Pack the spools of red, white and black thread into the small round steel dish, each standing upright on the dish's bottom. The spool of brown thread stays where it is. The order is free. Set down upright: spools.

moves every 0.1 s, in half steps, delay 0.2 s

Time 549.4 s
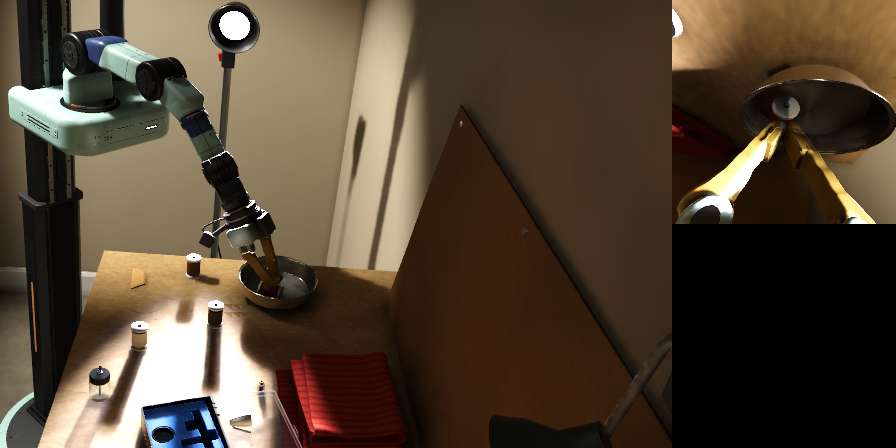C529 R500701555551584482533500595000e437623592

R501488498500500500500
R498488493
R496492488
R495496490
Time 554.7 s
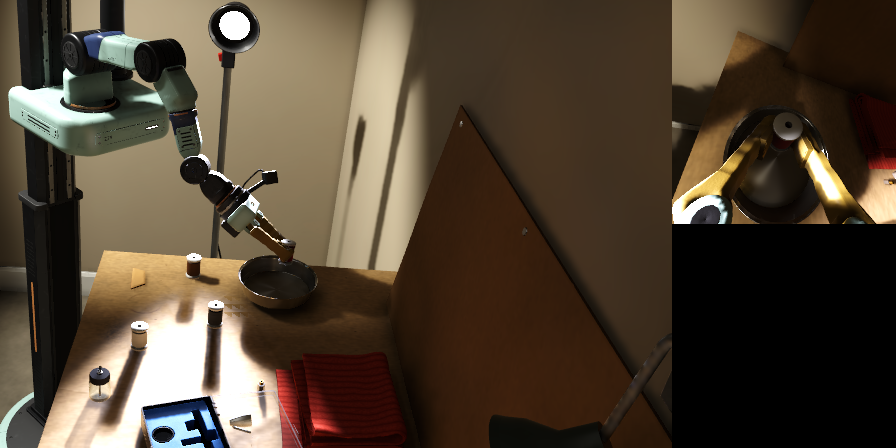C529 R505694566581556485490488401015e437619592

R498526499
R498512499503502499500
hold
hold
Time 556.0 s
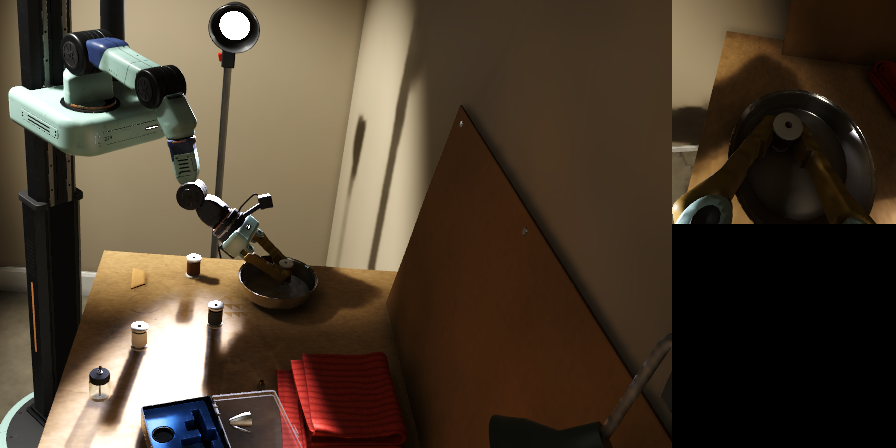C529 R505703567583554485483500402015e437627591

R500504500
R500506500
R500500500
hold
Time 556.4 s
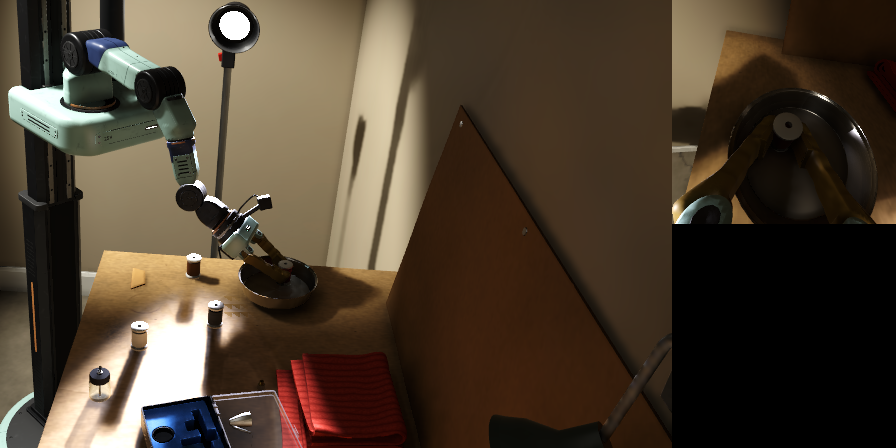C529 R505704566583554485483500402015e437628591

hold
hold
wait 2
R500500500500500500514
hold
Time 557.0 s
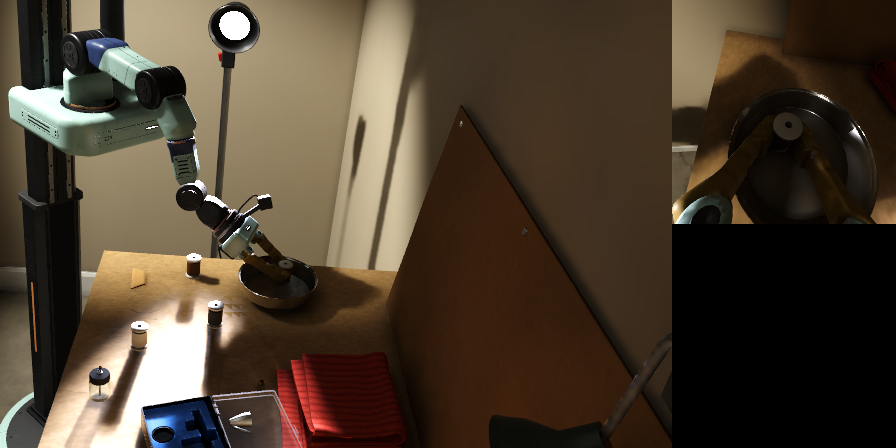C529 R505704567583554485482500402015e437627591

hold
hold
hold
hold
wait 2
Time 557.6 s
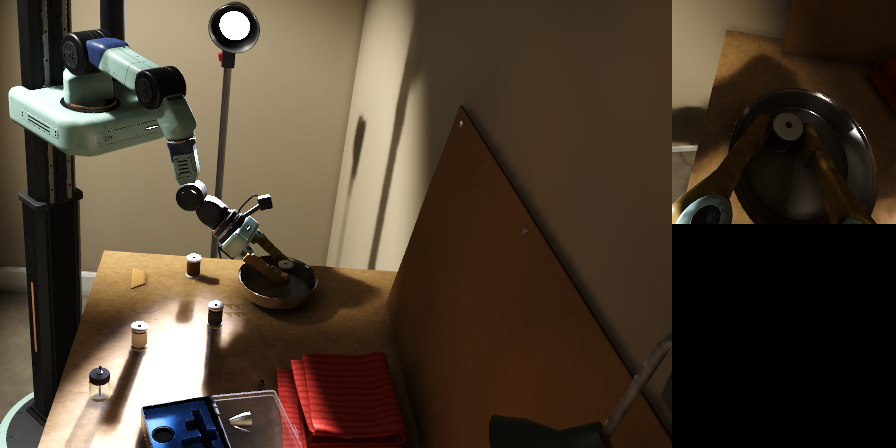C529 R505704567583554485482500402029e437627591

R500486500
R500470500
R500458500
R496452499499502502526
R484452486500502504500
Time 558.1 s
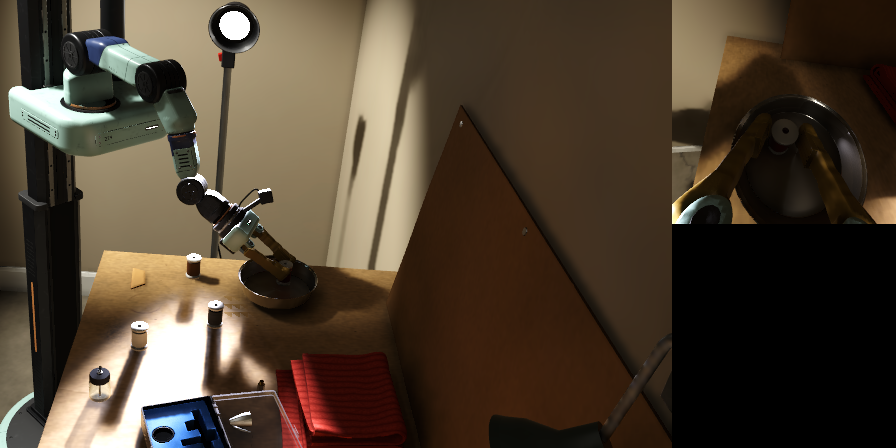C529 R505698566583554485482500402029e437622592

R468460471502504507500
R447482453504508512500
R432500441505508517500
R428510435504510518500
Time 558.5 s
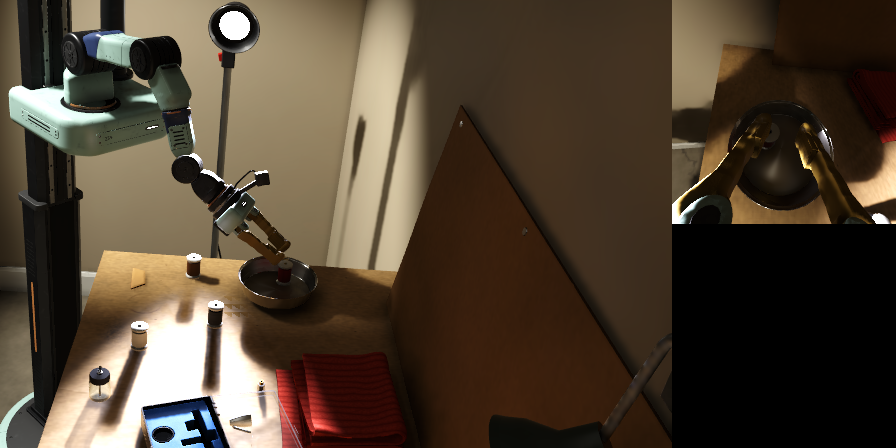C529 R498690561579559483479500402046e433612590

R426512434504510518500
R427510437505510517500
R431510438505510517500
R437510445505510517500
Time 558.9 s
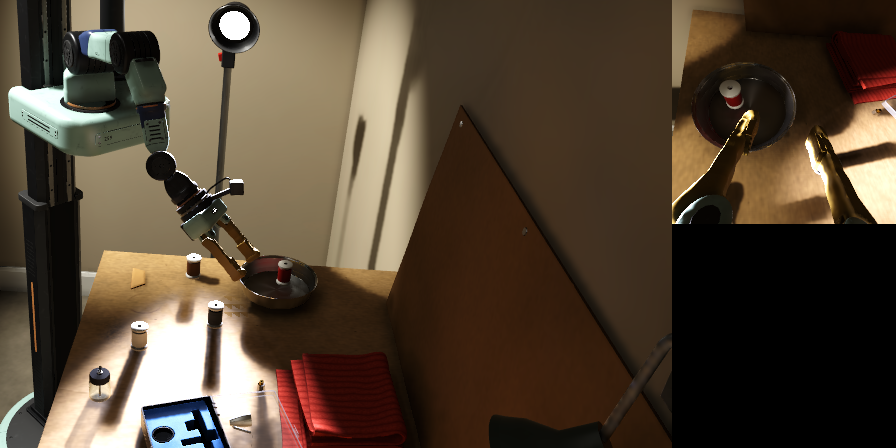C529 R483692547569569480473500404055e425610584

R445508452503508514500
R457506461502506511500
R468504471503506510500
R482502485
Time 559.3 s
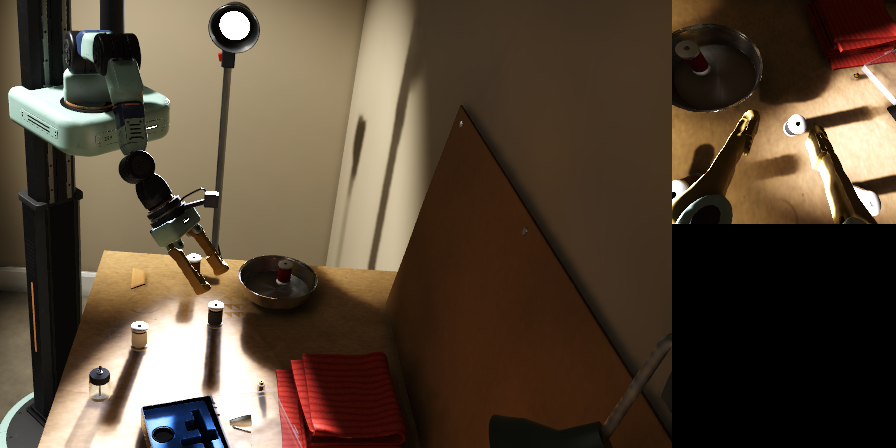C529 R471693536561576479467500405055e419611580

hold
hold
R500500500
R501502498
R510514495
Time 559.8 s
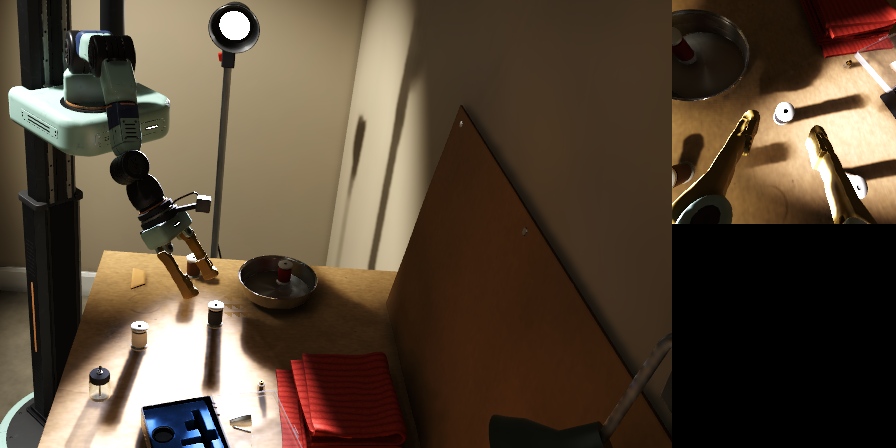C529 R469694535559578478466500406055e418612580

R522528493
R527536491
R528538489
R525534490
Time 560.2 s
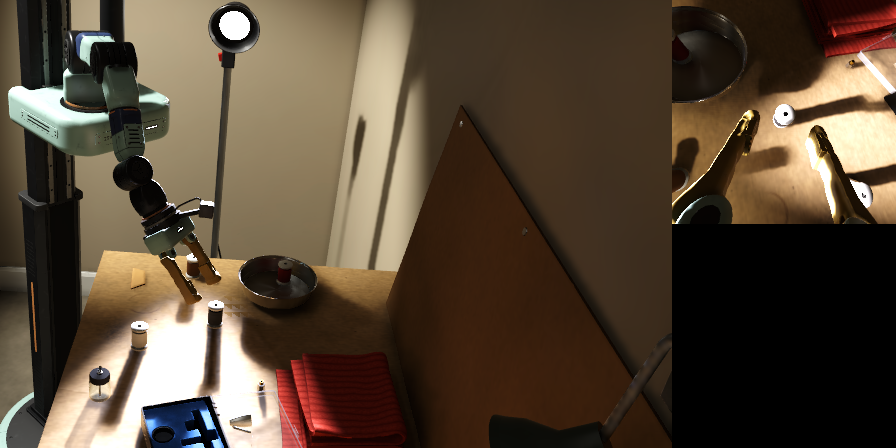C529 R472698533559578479466500406055e420618579

R522528493
R515520493
R510514495500500500460
R506508496
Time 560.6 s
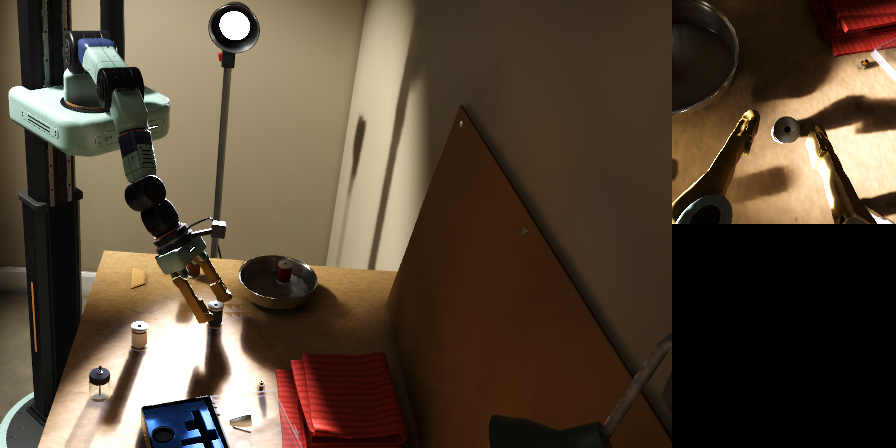C529 R477705532559578479466500406055e422628579

R503502497
hold
R500500500
hold
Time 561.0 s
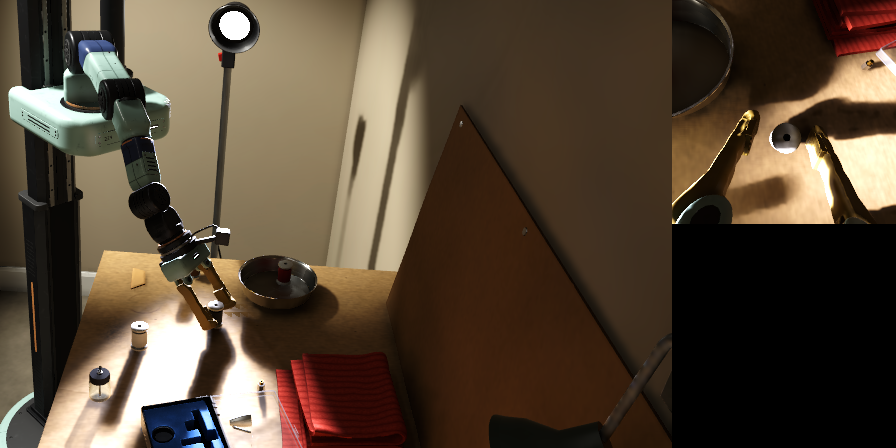C529 R478706531559578479466500406049e423630580

hold
hold
R500500500500500500496
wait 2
R500482500
R501462503
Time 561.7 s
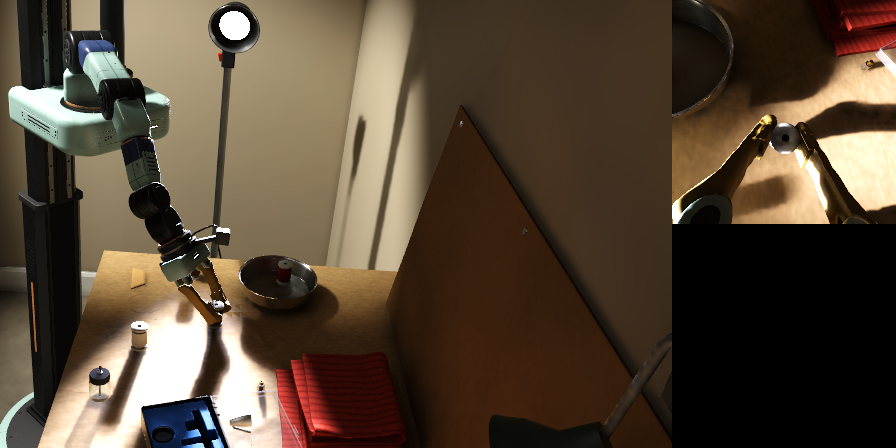C529 R478706531559578479466500406018e423630580

R511446510500498500500
R524442522500494500500
R545450540501490498500
R562462553501488498500
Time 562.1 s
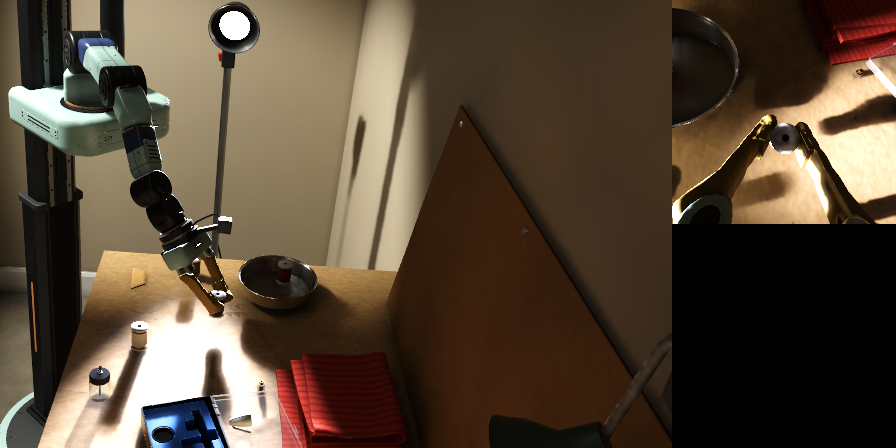C529 R479698533559578479467499406018e424620581

R567474557500488500500
R565484556500488500500
R557492549501488498500
R549498541501490498500
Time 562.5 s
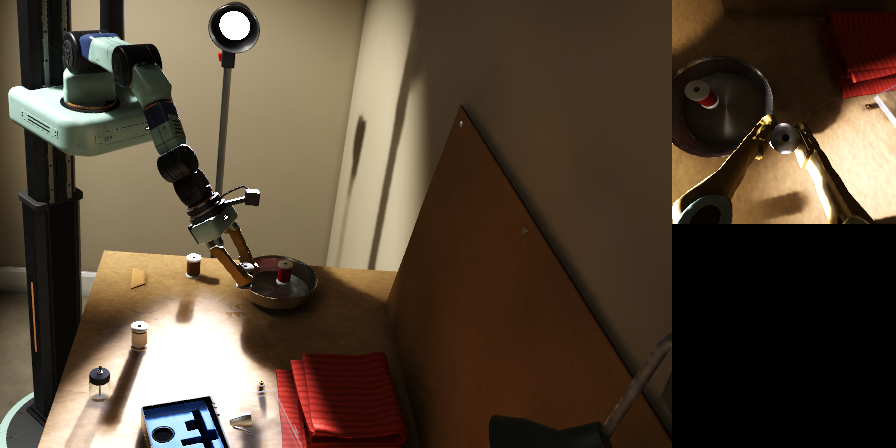C529 R492690544560578483474499403018e430615587

R539502532501492498500
R530502524501494498500
R517502513
R505500504
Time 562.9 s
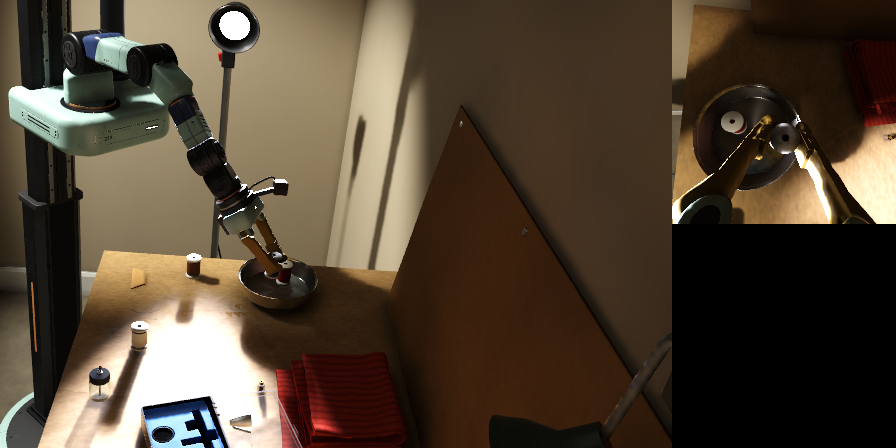C529 R502690552562578488481499402018e435617590

hold
hold
hold
hold
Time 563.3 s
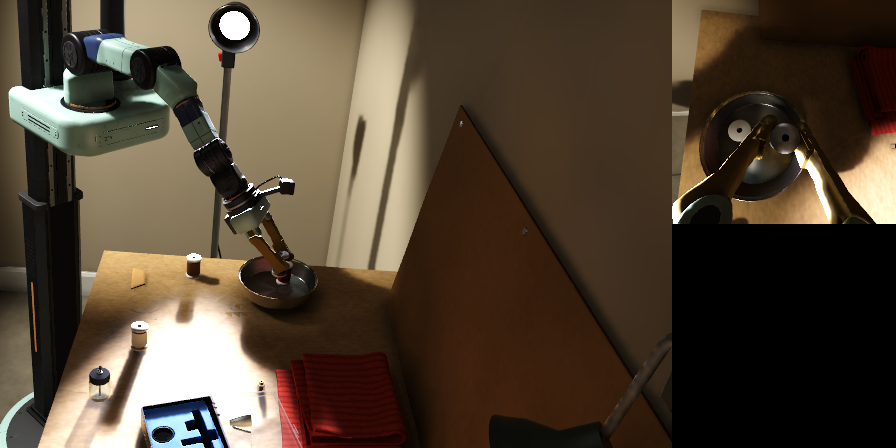C529 R503690553562578488482500402018e435618590

R500516500
R500534500
R500540500
R500538500
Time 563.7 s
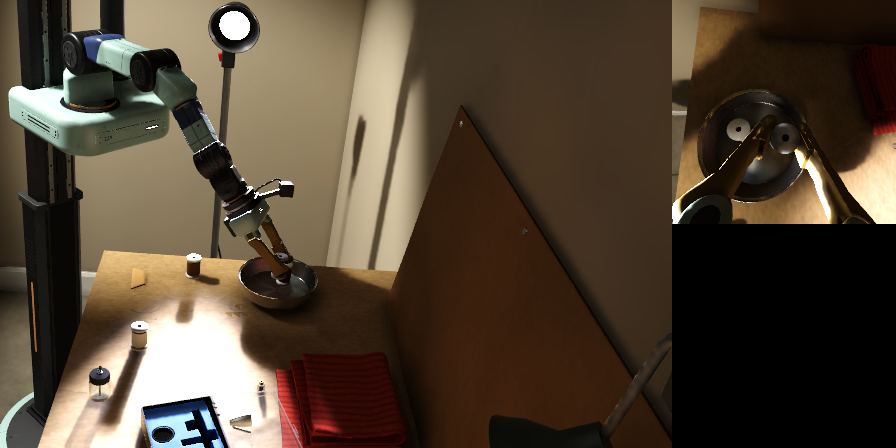C529 R503694553562578488482500402018e435621590

R500534500
R500528500
R498520499
R498514499500500500513
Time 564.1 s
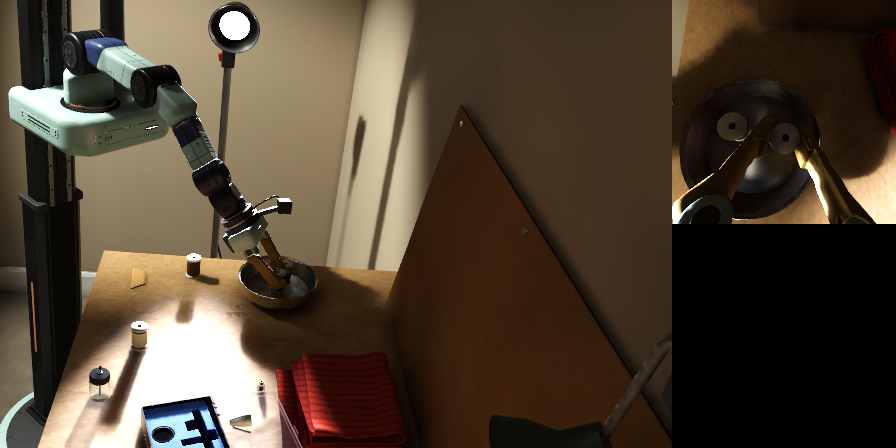C529 R503701554562578488482500402018e435627590

hold
R500502500
hold
hold
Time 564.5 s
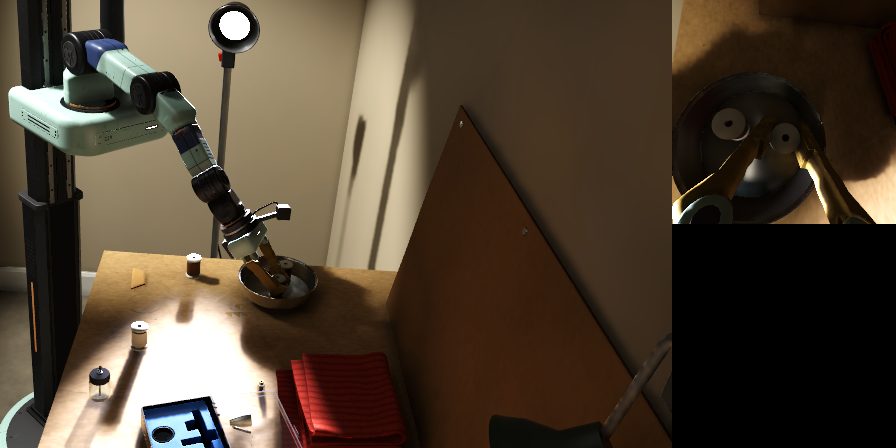C529 R503703554562578488482500402030e435629590

hold
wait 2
R500484500
R500470500
R500458500
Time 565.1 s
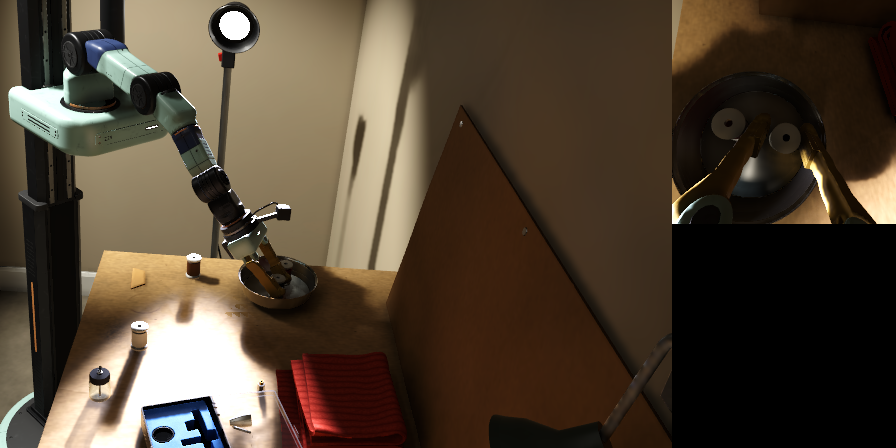C529 R503702553562578488482500402031e435628590

R496452499500500500524
R481452489502504501500
R462460477501510503500
R439478463501518503500
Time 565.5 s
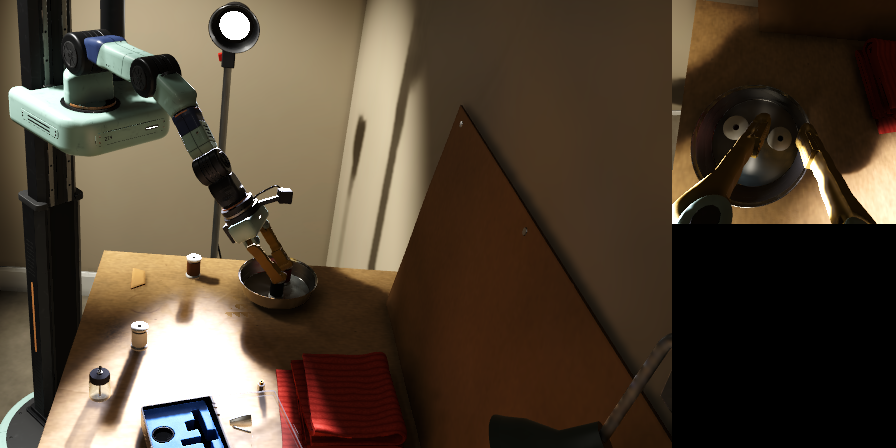C529 R502692552562578488481500402031e434618589

R421498454499524502500
R412508448500524500500
R411510448501524503500
R412510448501526503500
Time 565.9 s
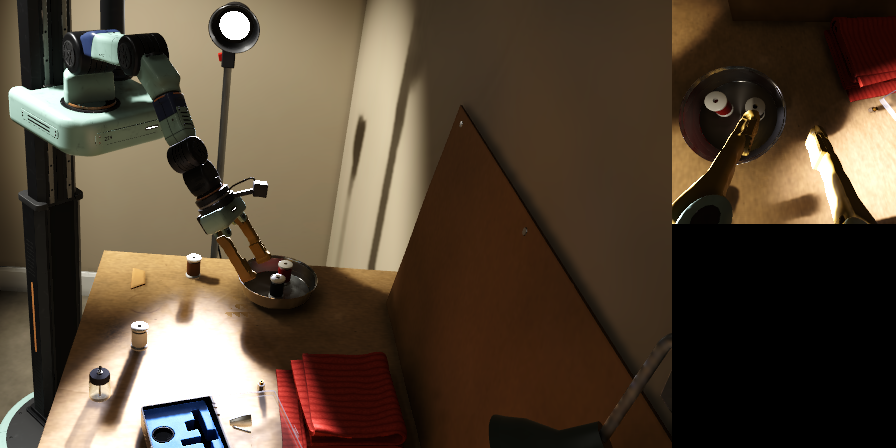C529 R486690543559578479466500406055e428610586

R412510450501526503500
R412508450501526503500
R412508448501526503500
R414510449501526503500
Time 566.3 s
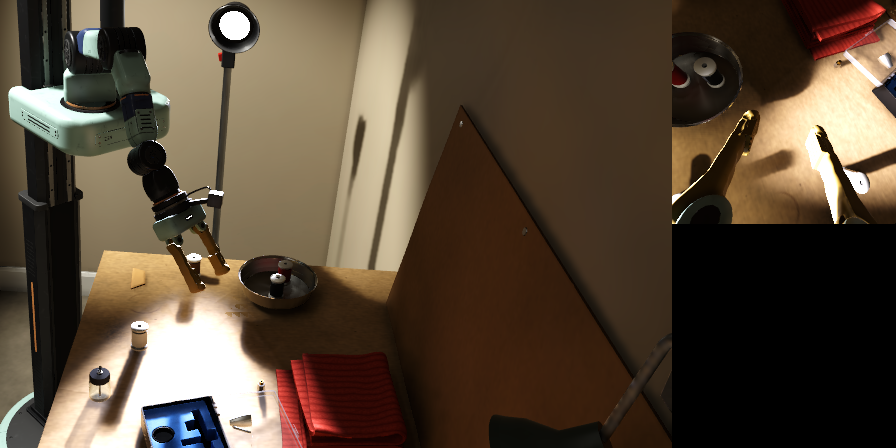C529 R468691532553579469449501414055e419608581

R417510452500524504500
R426508458499522504500
R437506462499518502500
R450504469499516502500
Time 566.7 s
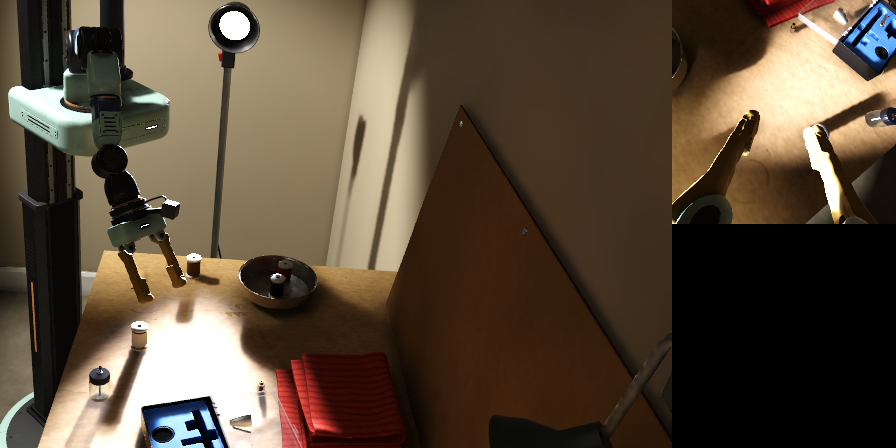C529 R450693522546580461435500424055e412609578

R462504477499512502500
R479502488
R493500495500502500500
hold
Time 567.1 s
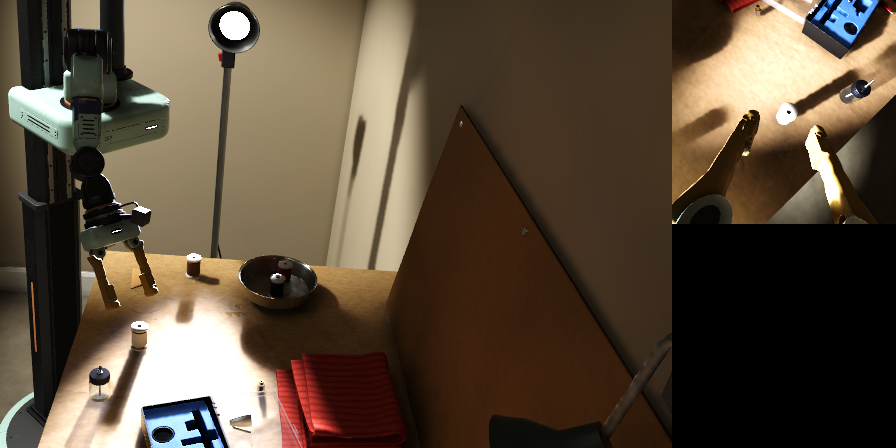C529 R442693517542580457429500430055e408610576

hold
R509516493
R516530485
R518538479
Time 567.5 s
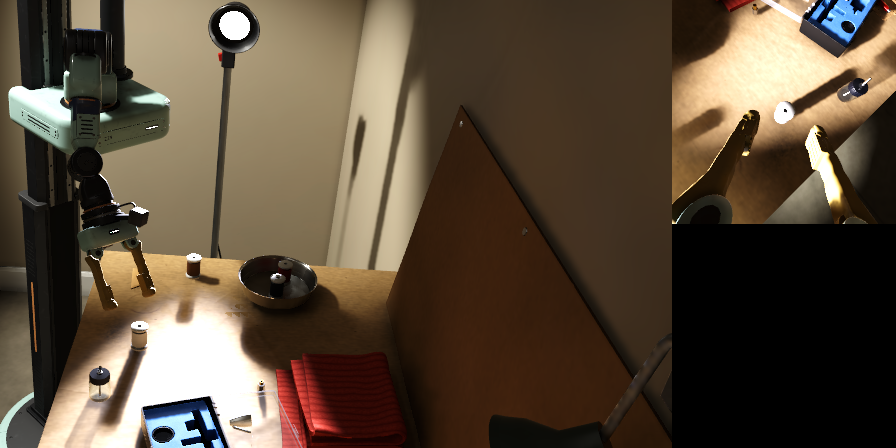C529 R443695516542580457429500430055e409612576

R520540475500502500500
R519536477
R517528483
R513520488
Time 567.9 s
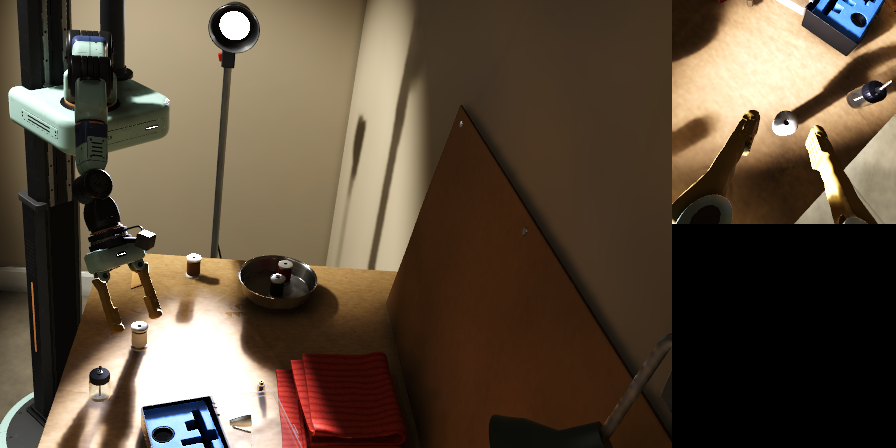C529 R447703511542580457428500430055e411623574

R508514490500500500460
R505508493
R501504496
hold
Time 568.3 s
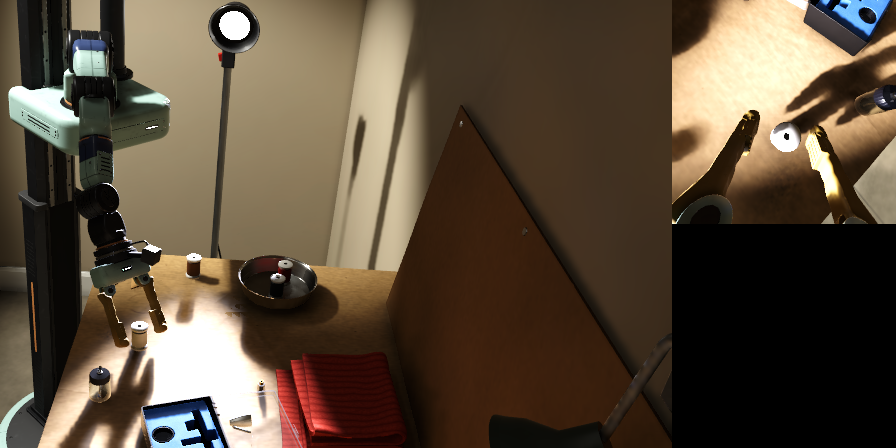C529 R449706509542580457428500430055e411630575

hold
hold
hold
hold
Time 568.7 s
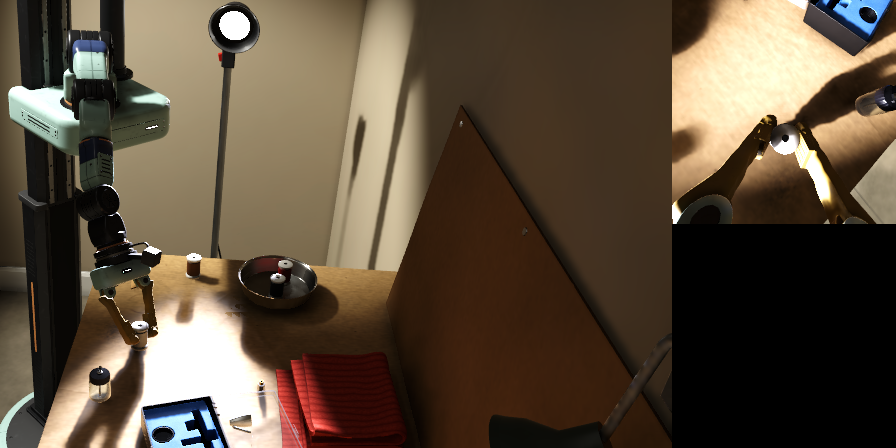C529 R449707509542580457428500430018e411631575

R500500500500500500497
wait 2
R500480500
R503460503
R513448516500496500500
R527448531500490500500
R544464553500482500500
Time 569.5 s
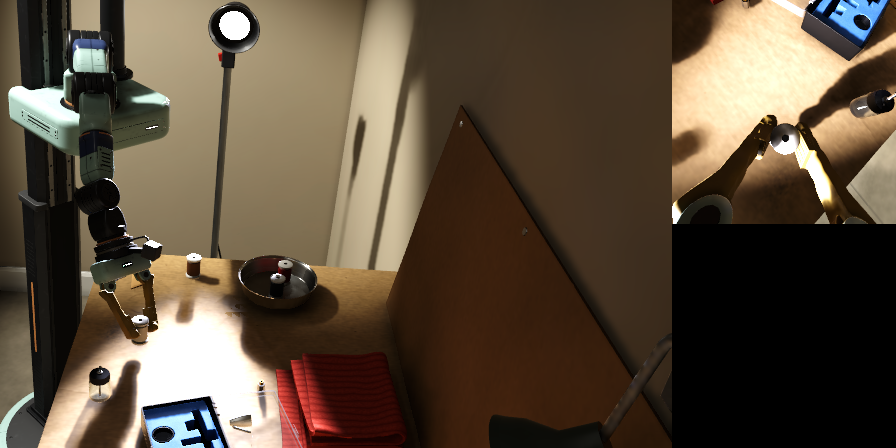C529 R449701510542580457428500430018e412622575

R558482568500476500500
R565490573500474500500
R568492576502472501500
R567494578502472501500
